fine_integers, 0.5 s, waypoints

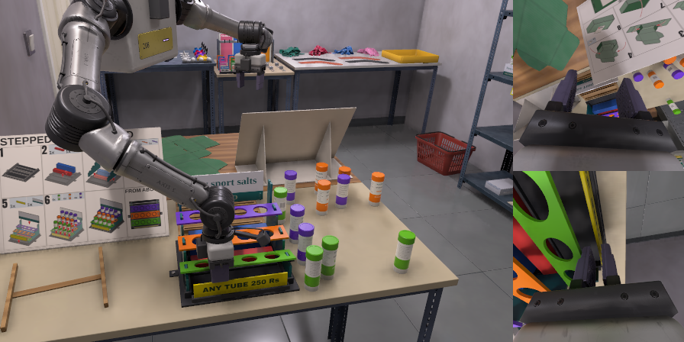R 463 -473 74, 0 0 -100, 48 -87 0, 13. L 331 189 349, 0 0 -100, 99 -13 0, 60. Base. Camera 752 -1194 695, -25 87 -42, 96 28 2
46290,-47258,7382,30375,7858,20,1298,33082,18879,34873,23553,20769,45,5973,0,0,0

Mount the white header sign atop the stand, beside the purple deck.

43122,-38546,14217,30446,7876,94,2998,33067,18903,34869,23556,20774,47,5973,0,-5,0
